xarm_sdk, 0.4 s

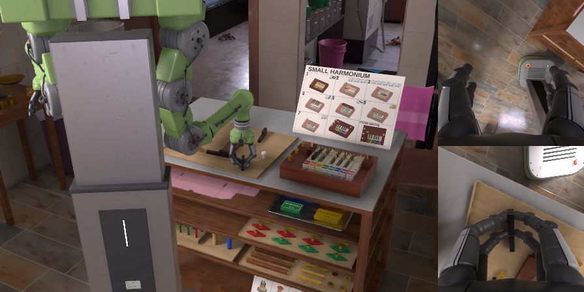R 284 -376 814, 0 0 -100, 10 99 0, 7, tips 18 -12 145, 18 11 145, -18 11 145, -18 -11 145. L 398 349 1011, 0 0 -100, 0 -100 0, 126, tips 18 74 147, 18 -74 147, -18 -74 147, -18 74 147. Base. Camera -1350 -281 1715, 89 0 -45, -2 -100 -4
right.set_servo_cartesian([284.5, -376.1, 813.7, 179.9, 0.0, 174.2])
right.set_gripper_position(44)
right.move_thumb(18.1, -11.7, 145.4)
right.move_index(18.4, 10.9, 145.3)
right.move_middle(-18.4, 11.4, 145.1)
right.move_ring(-18.4, -11.2, 145.1)
left.set_servo_cartesian([398.3, 349.2, 1010.8, -179.9, 0.1, 0.0])
left.set_gripper_position(850)
left.move_thumb(18.4, 74.0, 146.6)
left.move_index(18.4, -74.1, 146.5)
left.move_middle(-18.4, -74.1, 146.5)
left.move_ring(-18.4, 74.1, 146.5)
base.move(0.0, 0.0, 0.0)

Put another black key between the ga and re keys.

right.set_servo_cartesian([266.0, -394.1, 851.7, 179.9, -0.1, 172.3])
right.set_gripper_position(0)
right.move_thumb(18.2, -0.6, 140.4)
right.move_index(18.4, -5.3, 138.2)
right.move_middle(-18.4, -3.7, 138.0)
right.move_ring(-18.4, 4.4, 138.0)
left.set_servo_cartesian([398.3, 349.1, 1010.9, -179.9, 0.0, 0.0])
base.move(-0.1, -0.1, 0.0)
